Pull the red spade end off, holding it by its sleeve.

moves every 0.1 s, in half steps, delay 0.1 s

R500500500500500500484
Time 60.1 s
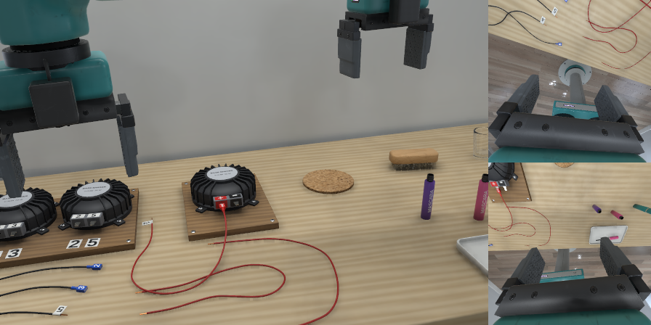C524 R549537410500600500595500532094 L460545350500600499595500531094

R482504501502500501500
R455512502504502502475
R429524502506504501500
R410534502508506501477
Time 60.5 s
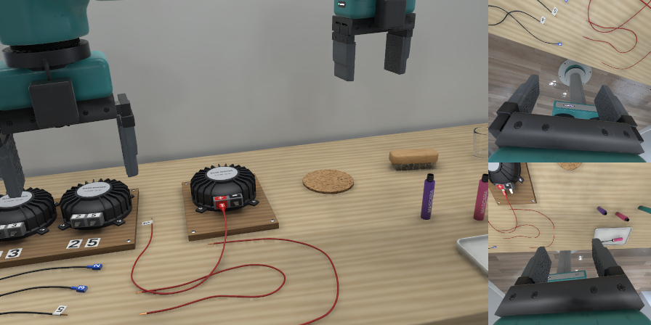C524 R543539410499600501595501531066 L460545350500600499595500531094

R399542501508506501500
R399548501508506501477
R403554501509506504500
R403558501509506504478
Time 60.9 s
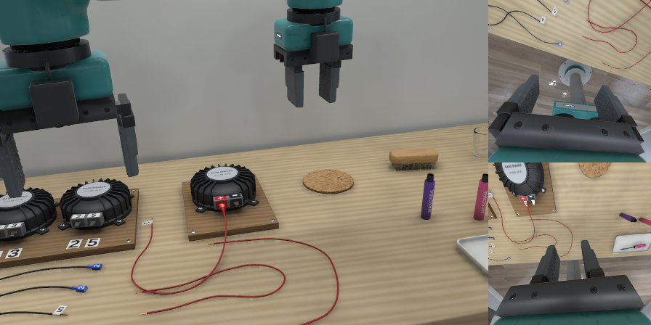C524 R524547410499600507596499527038 L460545350500600499595501531094

R408562501510506502500
R410568502510506502500
R417574505509506504500
R424578508510506502500
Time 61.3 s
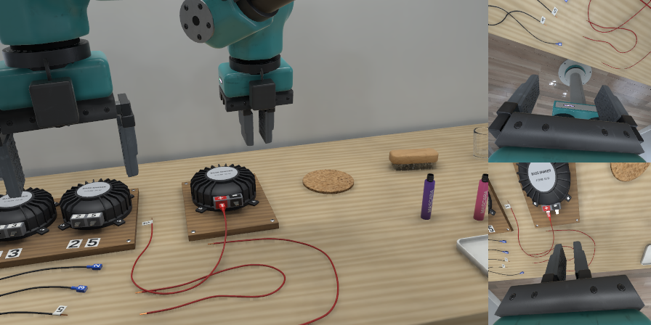C524 R502562411497599514598499522016 L460545350500600499595500531094

R438576507510506502500
R457566509507504503500
R478548510
R494522504502502501500
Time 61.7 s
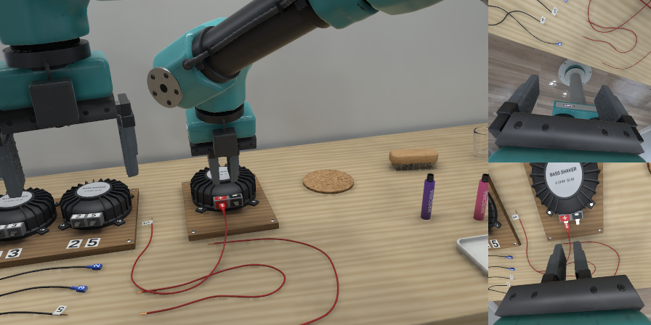C524 R490578413497598520598500518016 L460545350500600499595500531094

hold
R500498500
hold
R500516504
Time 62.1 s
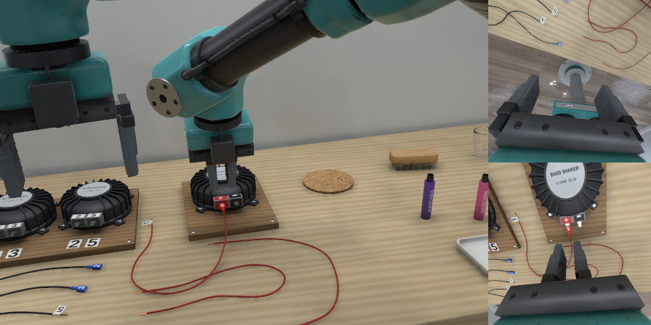C524 R490579413497598520598500517016 L460545350500600499595500531094

R500542509
R500556511
R498556510
R498548510
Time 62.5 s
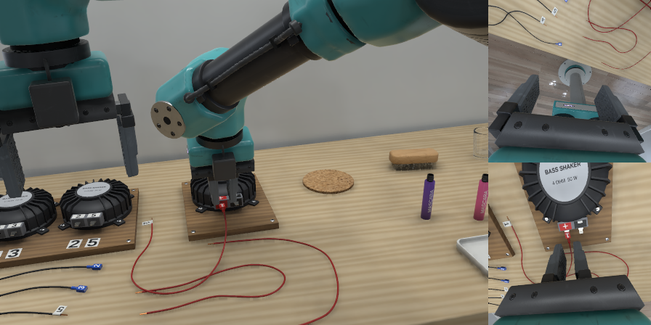C524 R490586414497598520598500517016 L460545350500600499595500531094

R499538508
R499524506
R500514504
R499506502
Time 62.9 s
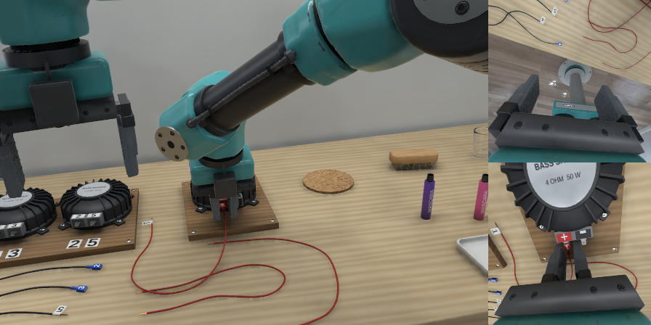C524 R489595416497598520598500517016 L460545350500600499595500531094

R500502500
R500500500500500500484
hold
hold
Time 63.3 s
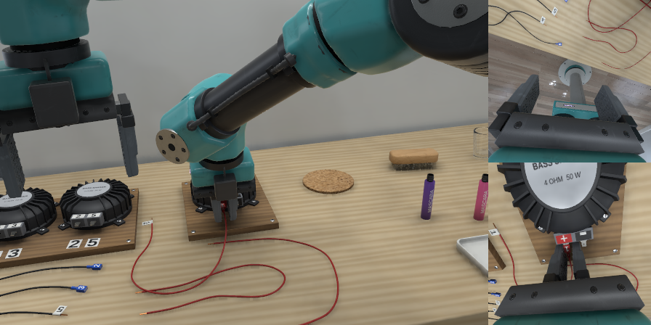C524 R489595416497598520598500517013 L460545350500600499595500531094

R502500501
L500500500
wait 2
R502500496
R503500493
R504500491500500500500
R505500489
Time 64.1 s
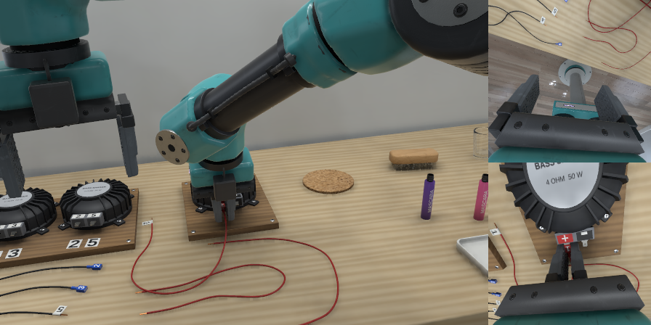C524 R489595416496598521598500518009 L460545350500600499595500531094

R504500486
R504500486
R505500485
R505500483
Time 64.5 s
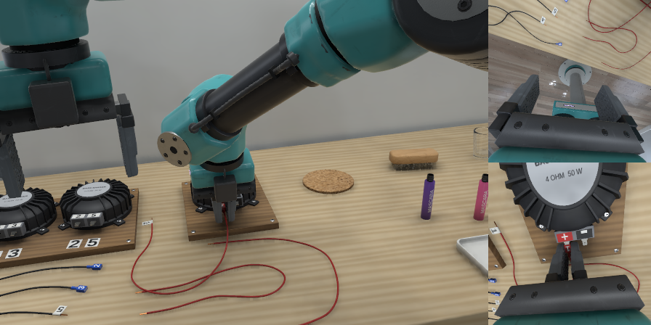C524 R489595416496598522598500518009 L459545350500600499595500531094

R505500478
R504500480
R504498480
R505500478
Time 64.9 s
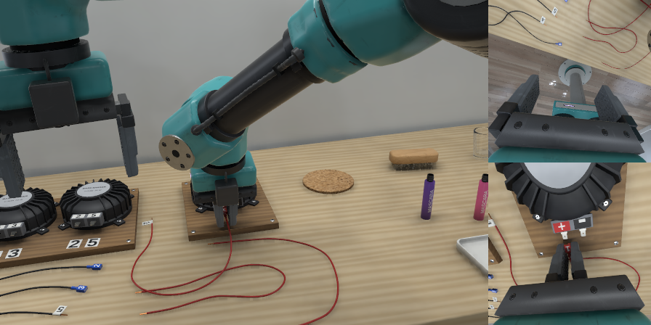C524 R490596412496598521598500518009 L460545350500600499595500531094

hold
hold
R500500500
hold
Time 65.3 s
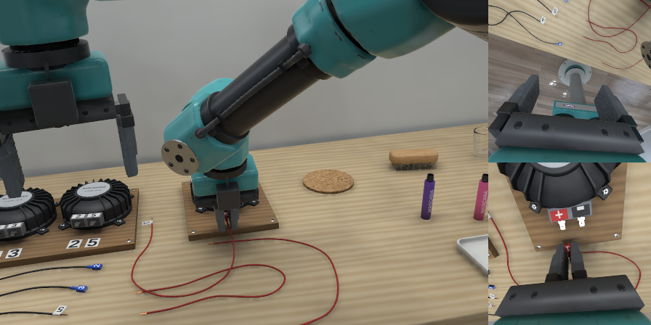C524 R491595409496598520598500518009 L460545350500600499595500531094

hold
R500508500
R500516500
R500518500
R500514500
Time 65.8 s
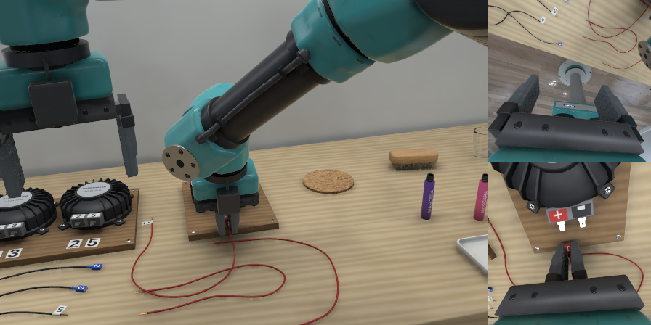C524 R491598409496598520598500517009 L460545350500600499595500531094

hold
hold
hold
R500500500500500500517
hold
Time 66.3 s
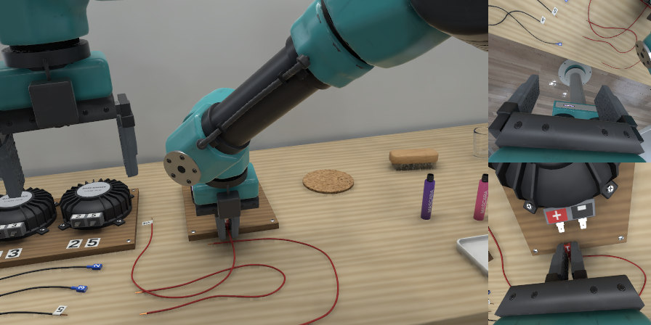C524 R491599409496598520598500518009 L460545350500600499595500531094

hold
hold
hold
hold
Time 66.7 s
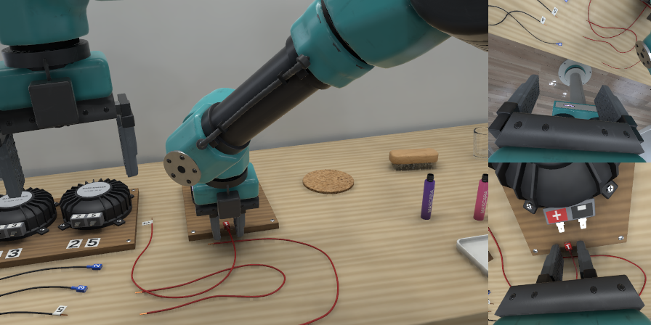C524 R491599409496598520598500518026 L460545350500600499595500531094

R501490498500500500519
R502472496
R501448492500500500539
R502426490
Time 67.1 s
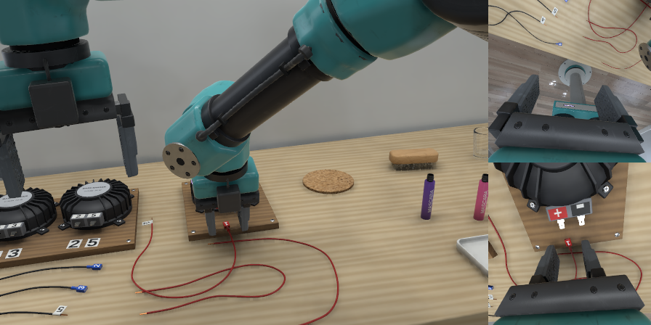C524 R491595408496598520598500518045 L460545350500600499595500531094

R501410487500500500540
R502408486500500500536
R502416486
R502434490
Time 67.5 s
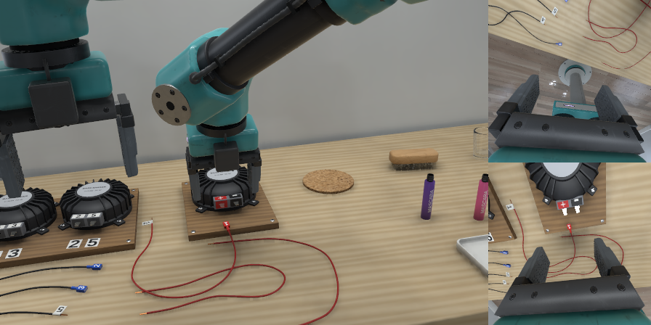C524 R491579406496598521598500518076 L460545350500600499595500531094

R501458494
R501484498
hold
hold
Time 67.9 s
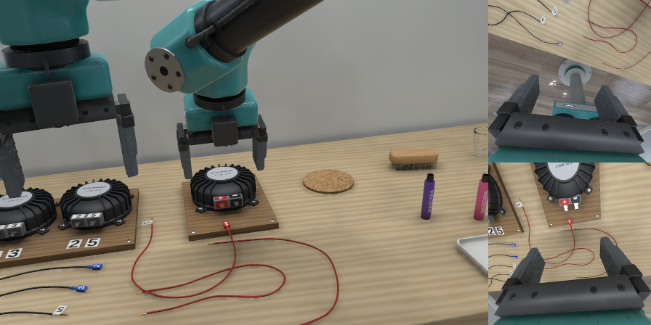C524 R491569404496598521598500518094 L460545350500600499595500531094

hold
hold
hold
hold
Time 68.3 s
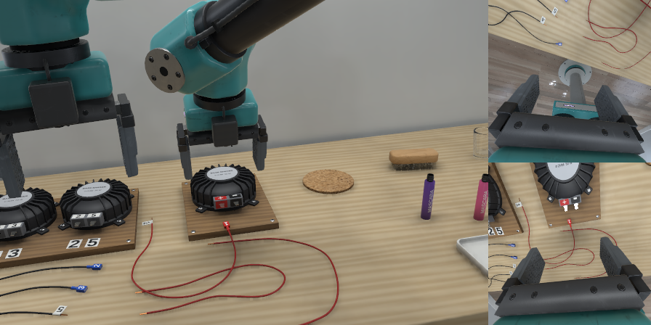C524 R491569404496598521598500518094 L460545350500600499595500531094

hold
hold
hold
hold
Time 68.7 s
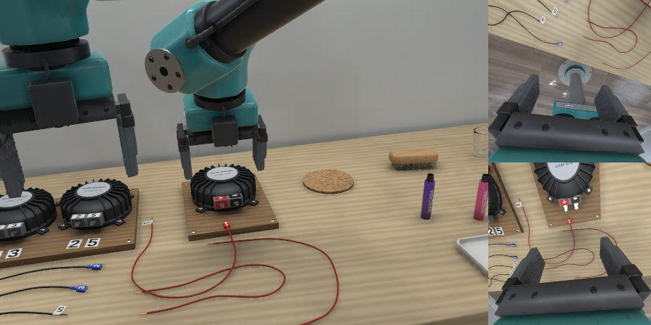C524 R491569404496598521598500518094 L460545350500600499595500531094

done
